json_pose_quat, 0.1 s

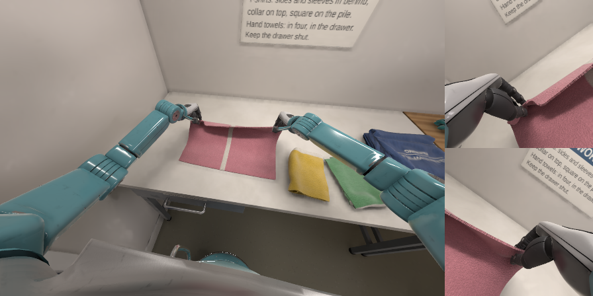R 684 -145 920, 26 17 -95, 96 0 27, 0, tips 13 38 125, 22 49 125, 3 49 126. L 683 232 916, 26 -17 -95, -97 0 -26, 1, tips 13 -38 125, 22 -53 126, 0 -55 126. Base. Head 10 50. Camera 132 13 1395, 63 11 -77, 18 -98 0
{"right": {"position": [0.684, -0.145, 0.920], "rotation": [0.037, 0.689, 0.707, 0.154], "gripper": 0.000, "thumb": [0.013, 0.038, 0.125], "index": [0.022, 0.049, 0.125], "middle": [0.003, 0.049, 0.126]}, "left": {"position": [0.683, 0.232, 0.916], "rotation": [0.032, -0.689, 0.707, -0.153], "gripper": 0.001, "thumb": [0.013, -0.038, 0.125], "index": [0.022, -0.053, 0.126], "middle": [0.000, -0.055, 0.126]}, "base": [0.000, 0.000, 0.000], "head": [0.176, 0.873]}

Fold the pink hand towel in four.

{"right": {"position": [0.706, -0.147, 0.902], "rotation": [0.045, 0.687, 0.706, 0.164], "thumb": [0.021, 0.078, 0.104], "index": [0.018, 0.024, 0.111], "middle": [0.005, 0.034, 0.117]}, "left": {"position": [0.705, 0.234, 0.902], "rotation": [0.044, -0.687, 0.706, -0.164], "gripper": 0.000, "thumb": [0.020, -0.079, 0.104], "index": [0.018, -0.026, 0.112], "middle": [0.005, -0.040, 0.118]}}
